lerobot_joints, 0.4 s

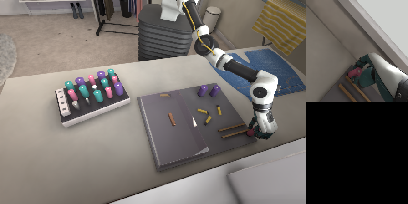R joints 52 49 42 25 -60 13, 514 -732 51, 0 0 -100, 70 -71 0, 20, tips 15 28 124, 24 63 125, 6 62 125, -10 41 66, -21 39 59. Torso joints 227. Base. Camera 76 -1105 621, -7 57 -82, 97 23 8
{"j1.pos": 51.9, "j2.pos": 48.7, "j3.pos": 42.2, "j4.pos": 25.3, "j5.pos": -59.7, "j6.pos": 13.0, "grip.pos": 20, "thumb_x.pos": 15.0, "thumb_y.pos": 27.9, "thumb_z.pos": 124.2, "index_x.pos": 23.8, "index_y.pos": 62.8, "index_z.pos": 125.4, "middle_x.pos": 6.4, "middle_y.pos": 62.2, "middle_z.pos": 125.1, "ring_x.pos": -9.7, "ring_y.pos": 40.7, "ring_z.pos": 66.1, "little_x.pos": -21.3, "little_y.pos": 39.5, "little_z.pos": 59.0, "t1.pos": 227.1, "forward.pos": 0.0, "left.pos": 0.0, "turn_left.pos": 0.0}

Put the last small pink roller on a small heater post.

{"j1.pos": 51.7, "j2.pos": 49.6, "j3.pos": 45.1, "j4.pos": 25.7, "j5.pos": -62.3, "j6.pos": 13.8, "grip.pos": 2, "thumb_x.pos": 17.3, "thumb_y.pos": 53.0, "thumb_z.pos": 115.7, "index_x.pos": 21.6, "index_y.pos": 54.1, "index_z.pos": 121.7, "middle_x.pos": 5.4, "middle_y.pos": 51.2, "middle_z.pos": 120.1, "ring_x.pos": -9.7, "ring_y.pos": 40.7, "ring_z.pos": 60.8, "little_x.pos": -20.5, "little_y.pos": 40.6, "little_z.pos": 54.7, "t1.pos": 227.1, "forward.pos": 0.0, "left.pos": 0.1, "turn_left.pos": 0.0}
